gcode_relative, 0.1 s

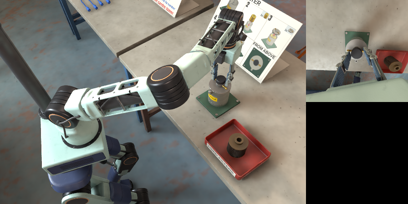R 612 71 157, 0 0 -100, 58 -82 0, 49. Base. Camera 227 -572 995, 8 59 -80, 96 -27 -10

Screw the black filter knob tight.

G4 P0
